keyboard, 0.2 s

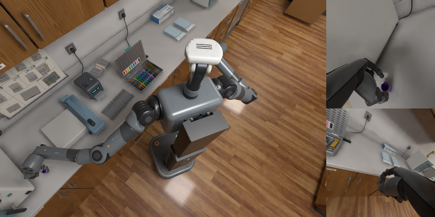R 350 947 900, 0 100 0, -35 0 94, 0, tips 35 77 94, 29 110 121, 6 40 64, -13 37 60. L -691 1072 92, 13 99 2, 94 -13 33, 23, tips 17 -19 123, 26 -73 125, 6 -44 75, -13 -40 67. Base. Camera 1121, 4 90 44, 100 -4 0

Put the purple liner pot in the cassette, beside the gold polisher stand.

L> d2 f8 s2 x1
